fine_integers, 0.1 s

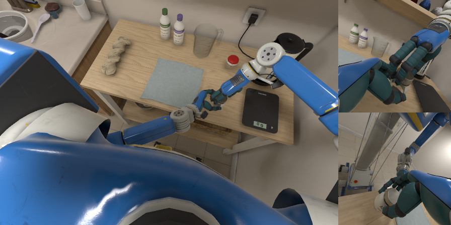R 453 -94 143, 0 3 -100, -70 72 2, 58, tips 15 10 124, 21 83 125, 4 83 125. L 455 -83 102, 38 -83 -41, -91 -41 0, 46, tips 14 -13 124, 21 -74 125, 3 -73 125. Base. Camera 106 18 709, 34 13 -93, 36 -93 0
45283,-9431,14264,-11767,29004,403,5787,1499,1030,12401,2145,8305,12509,405,8328,12506,45527,-8282,10214,18809,-12152,12175,4614,1393,-1276,12438,2079,-7435,12541,273,-7343,12513,0,0,0

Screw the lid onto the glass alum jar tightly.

45451,-9363,14314,-18315,25361,449,5745,1486,1075,12400,2150,8326,12500,401,8346,12503,45489,-8222,10258,18792,-12148,12180,3153,1890,-5631,11037,1975,-4459,11551,350,-5785,11962,4,1,0
